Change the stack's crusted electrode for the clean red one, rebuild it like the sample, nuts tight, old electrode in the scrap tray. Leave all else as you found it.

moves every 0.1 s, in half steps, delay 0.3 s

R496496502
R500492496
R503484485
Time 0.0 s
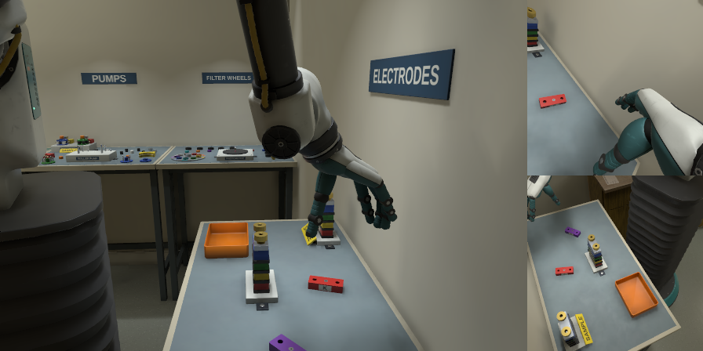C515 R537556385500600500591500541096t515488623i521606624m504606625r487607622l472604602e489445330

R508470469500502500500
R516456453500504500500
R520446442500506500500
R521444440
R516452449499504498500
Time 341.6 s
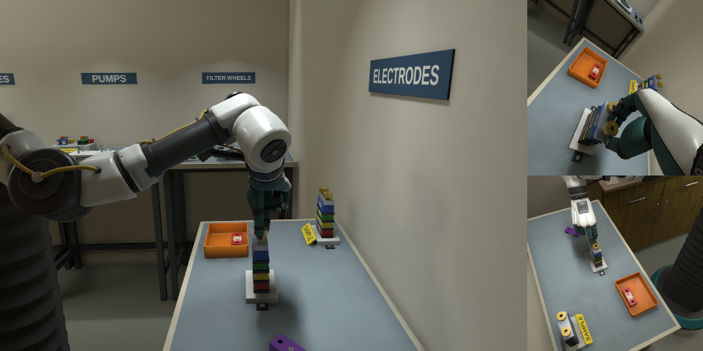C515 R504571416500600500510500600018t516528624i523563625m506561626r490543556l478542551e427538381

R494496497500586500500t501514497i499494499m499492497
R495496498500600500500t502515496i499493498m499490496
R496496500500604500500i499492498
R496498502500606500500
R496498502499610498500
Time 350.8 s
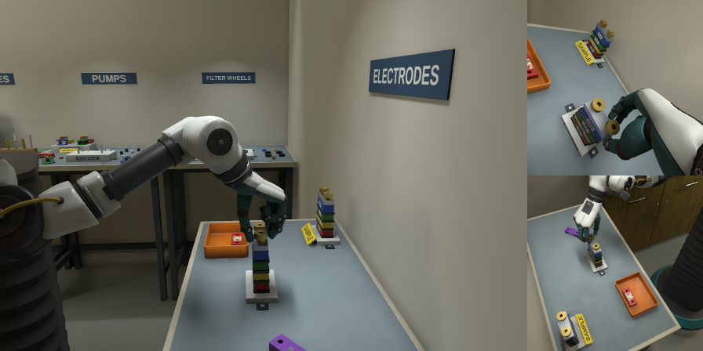C515 R503573416500600499578501562028t515525625i524569626m506569625r490540562l478539557e413550376

R497494504502464499500r500501501
Rr500501501
hold
hold
hold
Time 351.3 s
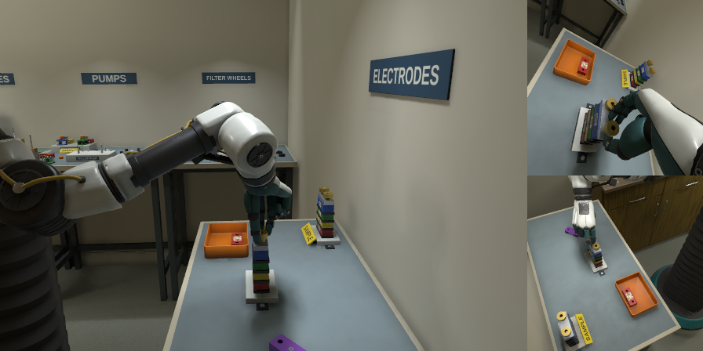C515 R503573416500600500529500596028t515525625i524569626m506569625r490540565l478539559e423541376

hold
R498498501
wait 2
R496496502500502500500t500503500i500496500m500497500
Rt500506500i500494500m500495500
R496496502500502500500i500493500m500495500
R497496499500502500500t500505500i500493500m500495500
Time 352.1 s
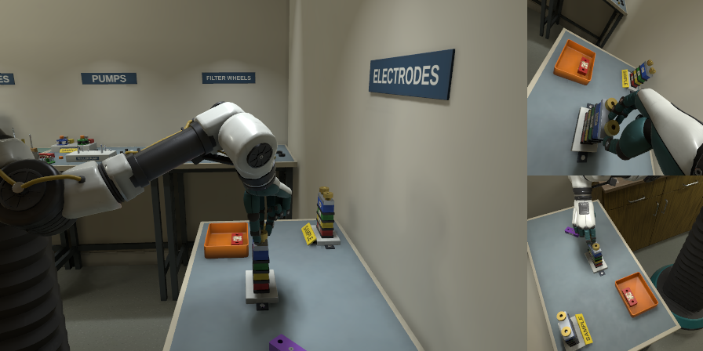C515 R503573416500600500530500596028t515525625i524568626m506569625r490540566l478539559e423541376

Rt500503499i500497499m500498499
R497498499499508498500t501509497i499495498m500496498r500500498l501500499
R497498499499530498500t501515495i498492497m500493497r500500497l501500497
R497496499500556500500t502516495m500493497
R496496500500578500500t502516495i498491497m500492497r500500497l501500497
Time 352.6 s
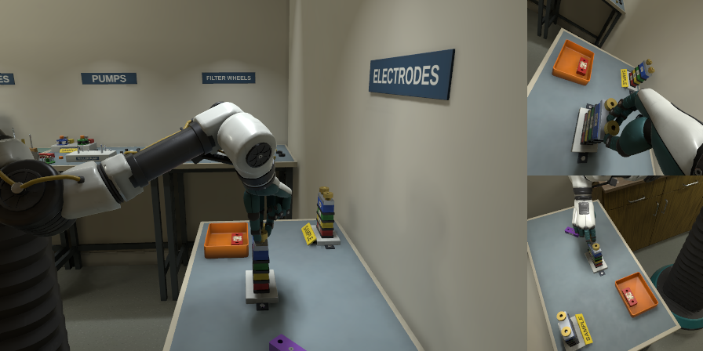C515 R503573416500600500531500595020t515529625i524563626m506564626r490540566l478539559e422541376

R498496501500594500500i498490497r500500497
R498496501500604500500l500501498
R498496501500608500500r499500497l500500498
R498496501500612500500
R498496501497614499500r500501497l500501498
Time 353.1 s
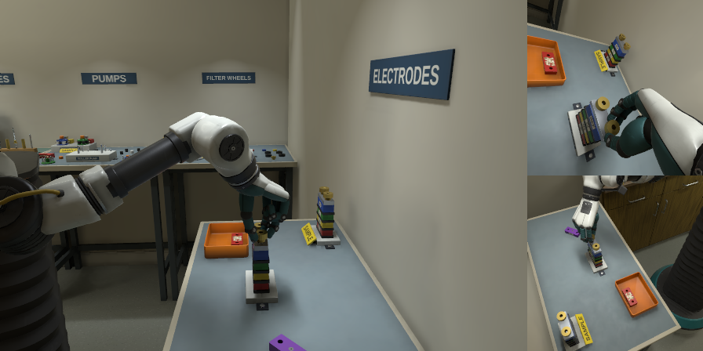C515 R503573416500600500581500559018t516531624i524563626m507564625r491540561l479539555e413550376

R499496498497614499500
R499496498498614501500
R499496498498612501500m499493497r499501499l500501499
R499496498498612501500
R497496499498612501500
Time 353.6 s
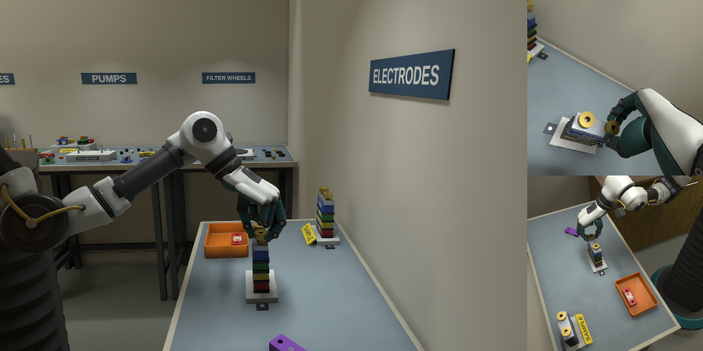C515 R503573416500600501597500475018t516530624i524563626m507563625r490541557l479540552e410558398

R496496497498610501500t501516495m500494498r500501499
R496496497497576499500
R496494497497536499500
hold
hold
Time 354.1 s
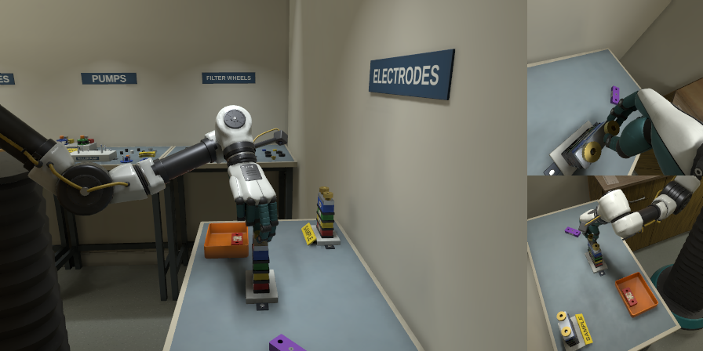C515 R503573416500600501524501403018t516529624i524562626m506562625r490542556l478541551e423545422

R496496500500500500500
hold
hold
hold
Rt501516496i499493498m500495498
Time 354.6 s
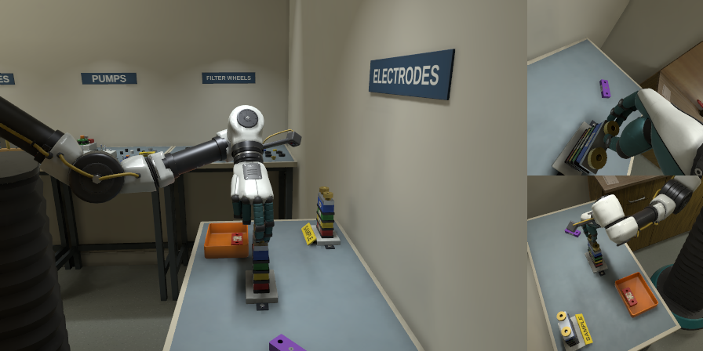C515 R503573416500600499515499401018t515529624i524562626m506562625r490542556l478541551e423544423

R497496499502496499500t500508498i500496499m500498499
R496496497502488499500t500499500i500501500m500501500
R496496497500460500500t500497500i500502500m500502500
R497496499500432500500t500496500i499504500m500504500
R497496499500408500500m500504500
R497496499500396500500i500503500
R498498501500390500500t499500500i500503500r500500503l500499502
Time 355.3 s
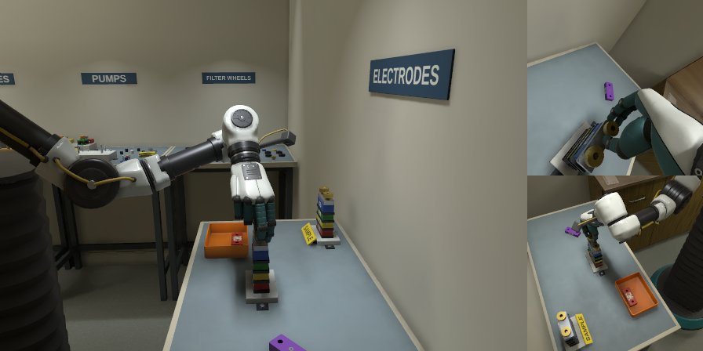C515 R503573416500600500539500408024t516526624i524565626m506565625r490542556l478541551e419550419

R498496501502388499500m500501500r500499504l501498505
R496496502502390499500t500501500r500497504l500499504
R496496502502390499500r500499505
R497496504502390499500r500499505l500500502
R497494504502390499500
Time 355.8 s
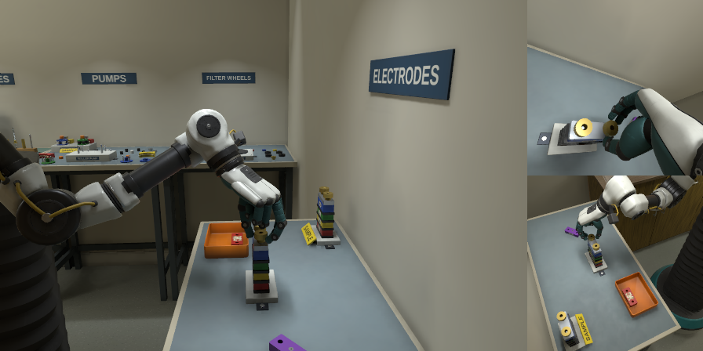C515 R503573415499600500598500479028t515525624i523569626m506568625r490541560l478540555e410558397

R496496502502390499500
R498496501503394501500r500500502l500500502
R498496501503398501500
R499494503503400501500
R499494503502428499500l501500501
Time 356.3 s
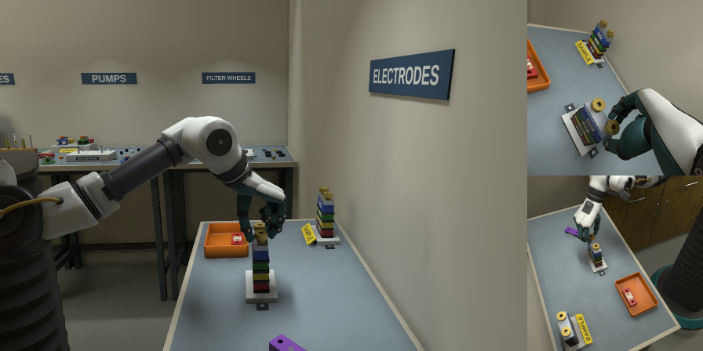C515 R503573416500600499578501562028t515525624i523569626m506568625r490540565l478540557e413550376

R499494503502466499500
Rl501499501
hold
hold
R497496499500500500500
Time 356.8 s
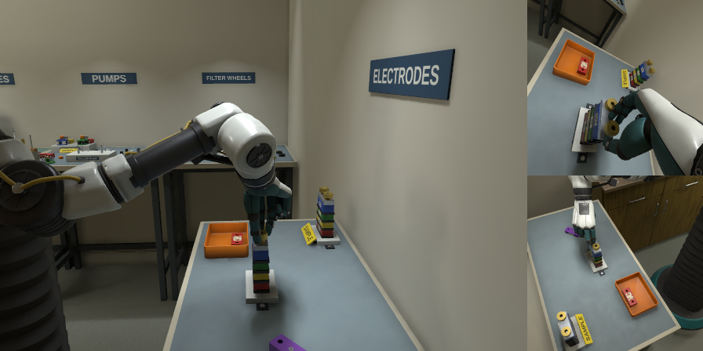C515 R503573416500600500529500596028t515525624i523569626m506568625r490540566l479540559e423541376

Rt500502500i500496499m500498500
Rt500505500i500493499m500495500
R498496501500502500500i500494500
Rt500505500i500501500m500495500
R496496500500504500500t500501500i500499500m500499500
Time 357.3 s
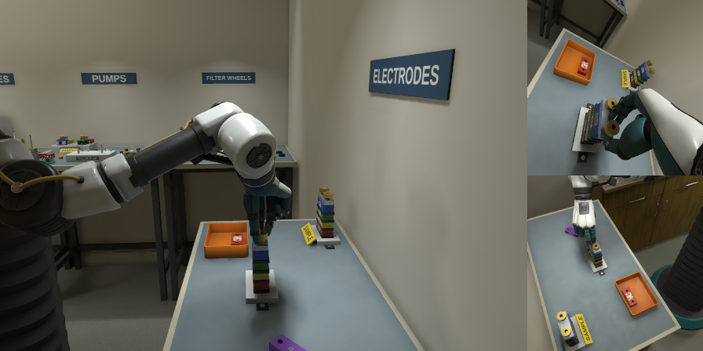C515 R503573416500600500529500596024t515527624i524566625m506566625r490540567l479539560e423541376

Rt500507498i499496499m500497499r500501498l500500499
R497498499500504500500t501511496i499494498m500495497r500500497l500500497
R498498501500520500500t501510497r500500497l501500497
R496496502498546501500t501510497i499494498m499493497r500500497
R496496500497572499500m499494498r500500497l501501497
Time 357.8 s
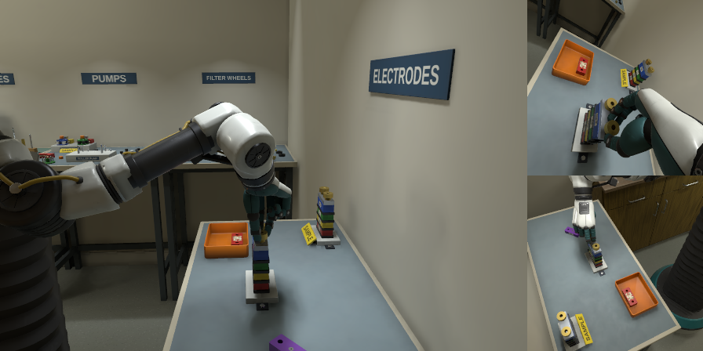C515 R503573416500600501532499595019t515530624i524564625m507565625r490540565l479539559e422541376

R498496501499592498500r500500497
R498496501500602500500r500500497l500500498
R498496501500608500500t501512497i499493499m500494498r500500497l500500498
R498496501500610500500t501514496i499492498m500493498l500500498
R500496500499614498500t501515496m500492498r500501498l500501498
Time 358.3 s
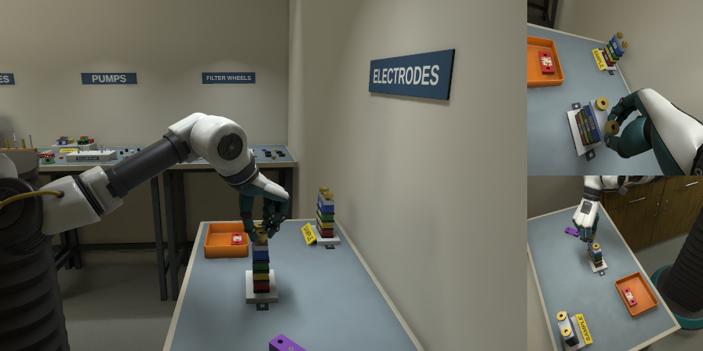C515 R503573416499600500583500556018t515531624i524564625m506564625r490540560l479540554e413549375

R500496500497614499500i499492498r500501498
R499496498498614501500l500501499
R499498498498614501500t501516495r499501499l500501499
R499498498498612501500
R499496498498614501500
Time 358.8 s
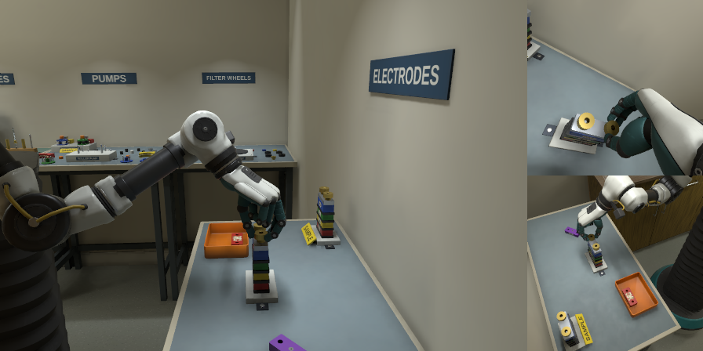C515 R503573416500600501592501461018t515530624i524563625m506563625r490541557l479541552e411558402

R498496496498614501500t502516495m500494497r500502499
R496496497497588499500
R496496497497546499500
hold
hold
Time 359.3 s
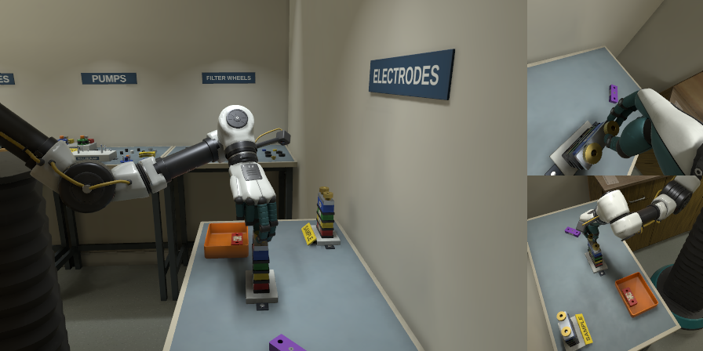C515 R503573416500600500523500403018t515530624i524562625m506563625r490543556l478541551e422546422

hold
R496496500500500500500
hold
hold
R497496499
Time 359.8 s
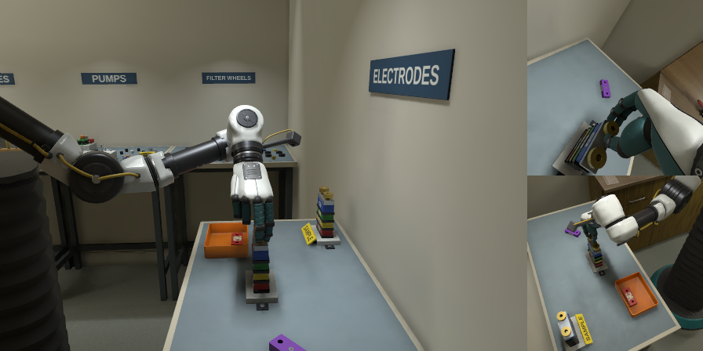C515 R503573416500600500516500401018t515530624i524563625m506563625r490543556l478541551e423545423

Rt501510498i499496499m500496499
R496496497500496500500t500502500i500499500m500499500
R498496496500482500500t500498500i500502500m500502500
R498498496500452500500t500497500i500504500m500504500
R497498499502424499500t500497500i500504500m500504500
R497496499502404499500
R497496499500394500500
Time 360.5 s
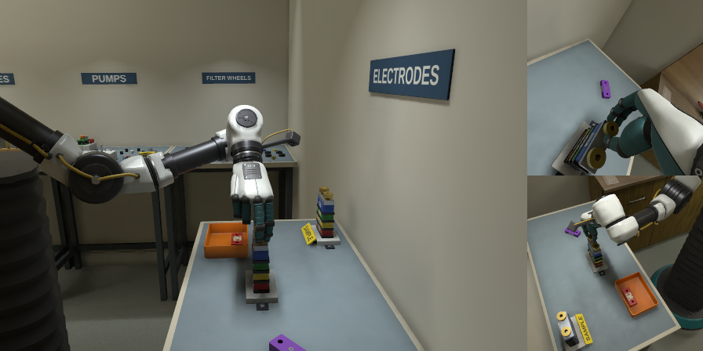C515 R503573416500600499520499402021t516528625i524563626m506563625r490543556l478541551e423545422

R498496501500388500500i500501500m500501500r500498503l500500502
R497496504500388500500r500497504l500499503
R497494504501390497500m500501500r500498506
R496496502502390499500l501498505
R496496502502390499500
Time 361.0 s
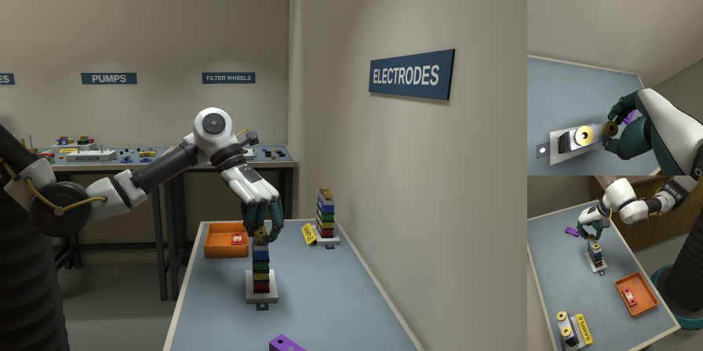C515 R503573415499600500590501457028t515525625i524568626m506567625r490542558l478541552e411558401

R496496502502390499500t500501500r500500502l500500503
R498496501503392501500r500500502l500500502
R498494501501394502500r500500502l500500502
R501494502503398501500r500500502
R499494503502406499500
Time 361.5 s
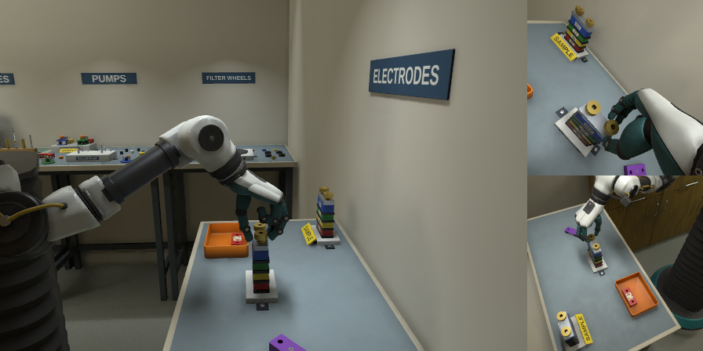C515 R503573416500600499591500542028t515525625i524568626m506568625r490540563l479539558e412552378

R499494503502438499500r500500501
R496494502502474499500
hold
hold
hold
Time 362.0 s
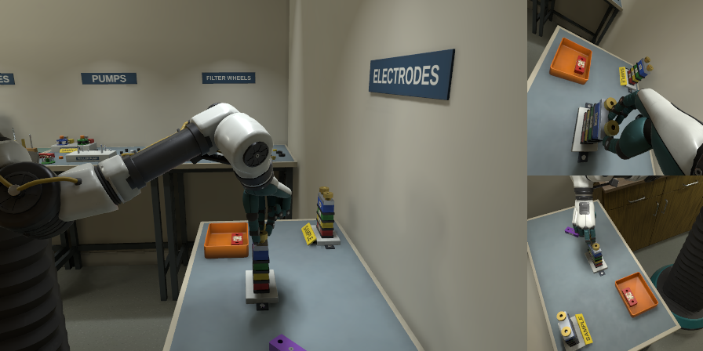C515 R503573416500600500530500595028t516525625i524568626m506568625r490540566l478539559e423541376

hold
Rt499506500i500494500m500495500
R499498503500502500500
Rt500506500i499494500m500495500
R497496499500502500500t500503499i499498499m500499499
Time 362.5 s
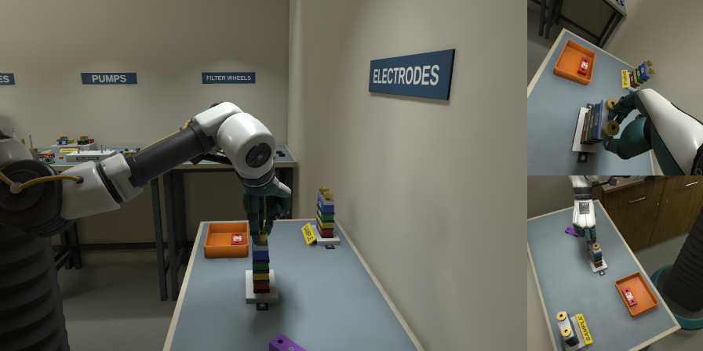C515 R503573416500600500530500596025t515527625i524567626m506567625r490540566l478539559e423541376

R497496499498504501500t501509497i499496498m500498498r500500499l501500499
R497498499498508501500t501515496i499493498m499495498r500500497l501500497
R498496501500528500500t501517494i499491497m499492497
R498496501500554500500t502516495r500500497l501500497
R498496501499580498500i498491497r500500497l501500498
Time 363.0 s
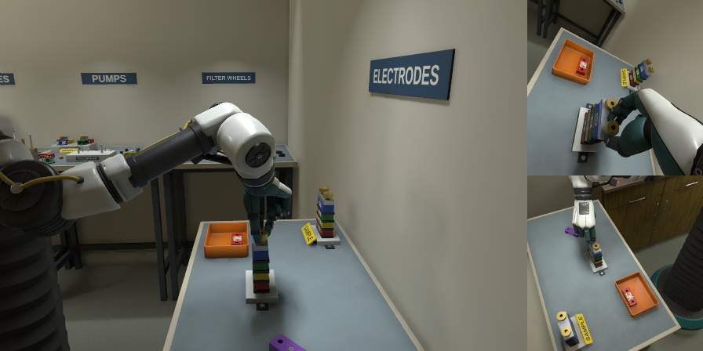C515 R503573416500600500533500594019t515530624i524564625m506565625r490540565l479539558e422541376

R498496501499594498500l500500498
R498496501500604500500r500500497l500500498
R498498501500608500500
R500496500499614498500r500501497l500501498
R500496500499614498500
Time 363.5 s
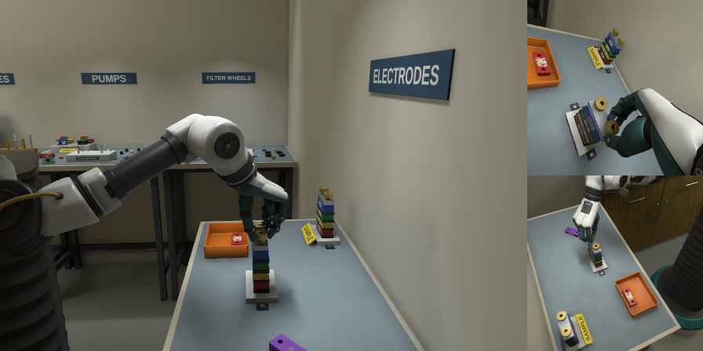C515 R503573416499600500585500552018t515531624i524564625m506564625r490540560l479539555e413550376

R500498500498614501500
R500498500498614501500t501516495m500494498r500501498l500501498
R499498498498616501500
R499496498498614501500
R499498498498614501500m500495498r499502499l500501500
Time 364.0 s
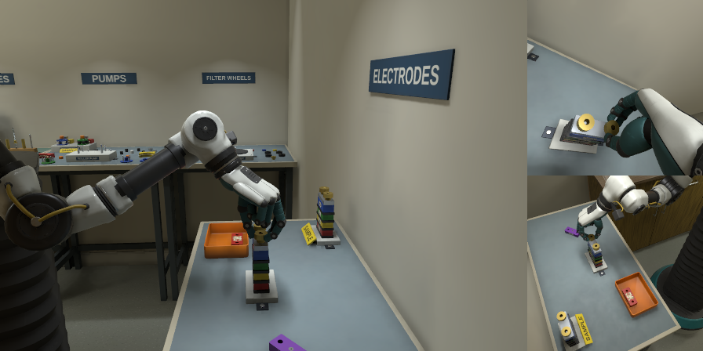C515 R503573416500600501590500456018t515530624i524563625m506563624r490541557l479540552e411558404

R499498498498610501500
R498496496498578501500
R496496497499536503500
hold
hold
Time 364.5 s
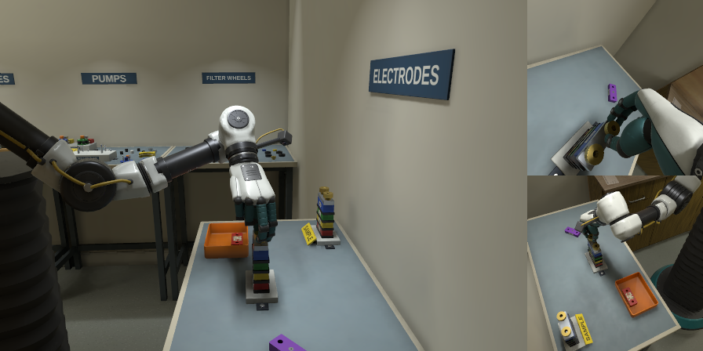C515 R504573416501600500524500403018t514530624i524562625m506563625r490543556l478542551e420548420

R496496497500498500500t502515496i499494499m500496499
R496496497498490501500t501506499i500498500m500498500
R496498497498464501500t500499500i500501500m500501500
R496498497501432502500t500497500i500503500m500503500
R496498497501408502500t499497500i500504500m500505500
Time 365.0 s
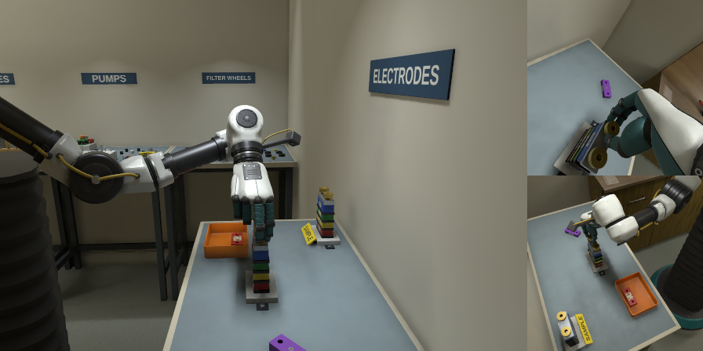C515 R503573416501600500519500402018t514529625i524562625m506563625r490543556l478542551e423545422

R497496499500396500500m500503500
R498496501500390500500m500501500
R498496501500388500500
R496496502500388500500
R496496502502388499500t501499500i500501500r500498504l501498503
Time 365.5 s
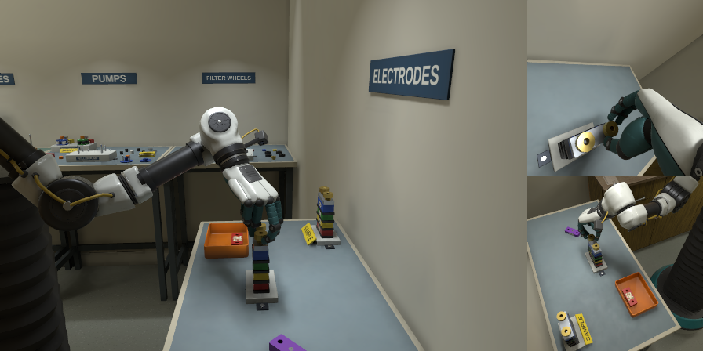C515 R503573416500600500582500443027t513525625i524567625m506567625r490543556l478542551e413557408

R497496504502388499500m500501501r500499504l500499503
R496496502502388499500t501500500r500498507l501498505
R496496502503392501500r500500504l500499503
R498496501503394501500i500501500r500500503
R498496501503396501500r500500502l500500502
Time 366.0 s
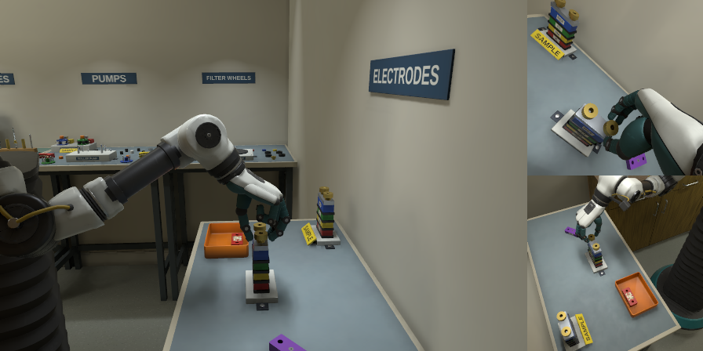C515 R503573416500600499593500537028t514525625i524568626m506568626r490541560l478540555e411553380

R498494501503400501500r500500502
R499494503503428501500t501500500r500500502
R499494503502464499500l501500501
Rr500499501l501500501
Rr500499501
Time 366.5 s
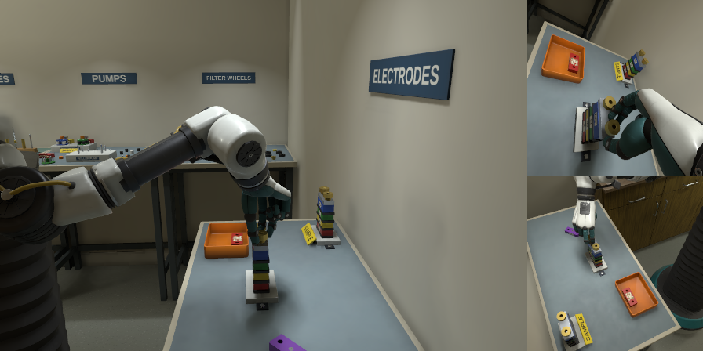C515 R503573416500600500533500594028t514525625i524568626m506568626r490541565l478540558e422541376

Rl500500501
hold
Rt500504500i500497500m501497500
Rt500506500i500494500m501494500
R498496501500502500500t500506500
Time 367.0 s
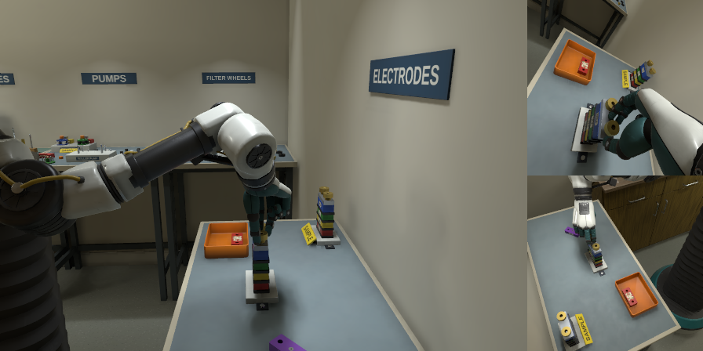C515 R503573416500600500529500596028t515525625i524568626m506568626r490540566l478539559e423541376

Rt500506500i499494500
R496496500500504500500t500505498i499497499m499497498
Rt501511496i499495498m499494497r500500498l501500498
R498496501500504500500t502517494i499493497m499491496r500500497
R498496501500520500500i499492498l501500497
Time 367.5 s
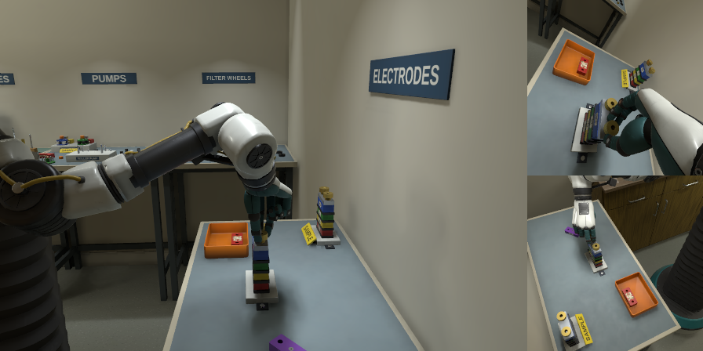C515 R503573416500600500531500595020t515529625i524564626m507564626r490540566l478539559e423541376

R496496502500546500500r500500497
R496496502499572498500r500500497l501500498
R496496502500590500500l500500498
R498496501500602500500i498492497r500500497l500500498
R498496501500610500500
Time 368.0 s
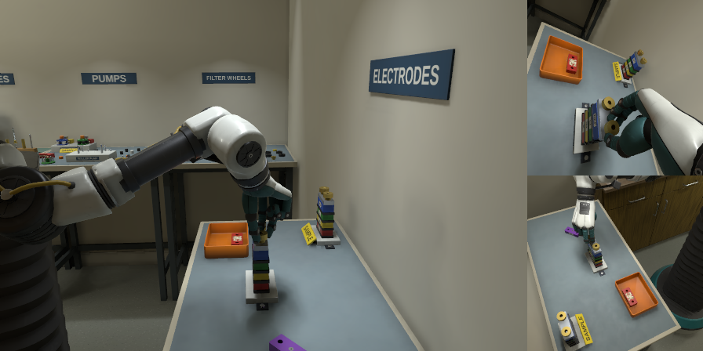C515 R503573416500600500557500582018t515531624i524563626m506563625r490540562l479540556e417545373

R498496501498612501500r500501497l500501498
R500496500498612501500
R500496500498614501500
R500496500497614499500t501516495m500493497r500501498l500501498
R499496498497614499500
